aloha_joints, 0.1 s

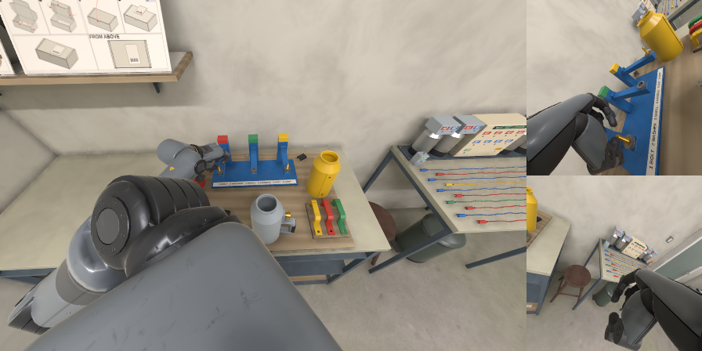R joints 22 62 -4 110 69 -78 3, 588 -344 336, 0 -1 -100, 91 42 0, 7, tips 17 30 107, 25 63 109, 6 44 75, -13 40 66. L joints -53 18 39 137 44 -50 -15, 247 562 193, 12 25 -96, -97 -19 -17, 8, tips 18 -29 108, 25 -63 109, 6 -44 75, -13 -40 66. Torso joints 782. Base. Head 53 50. Camera 96 62 712, 38 52 -76, 80 -60 0
[-0.917, 0.315, 0.676, 2.391, 0.776, -0.875, -0.261, 0.08, 0.018, -0.029, 0.108, 0.025, -0.063, 0.109, 0.006, -0.044, 0.075, -0.013, -0.040, 0.066, 0.383, 1.084, -0.071, 1.911, 1.201, -1.362, 0.049, 0.07, 0.017, 0.030, 0.107, 0.025, 0.063, 0.109, 0.006, 0.044, 0.075, -0.013, 0.040, 0.066, 0.782, 0.000, 0.000, 0.000, 0.931, 0.870]

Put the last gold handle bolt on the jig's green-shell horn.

[-0.925, 0.317, 0.687, 2.407, 0.785, -0.884, -0.254, 0.08, 0.018, -0.029, 0.108, 0.025, -0.063, 0.109, 0.006, -0.044, 0.074, -0.013, -0.040, 0.066, 0.383, 1.084, -0.072, 1.911, 1.201, -1.362, 0.049, 0.07, 0.018, 0.029, 0.108, 0.026, 0.064, 0.109, 0.006, 0.044, 0.074, -0.013, 0.040, 0.066, 0.782, 0.000, 0.000, 0.000, 0.931, 0.870]
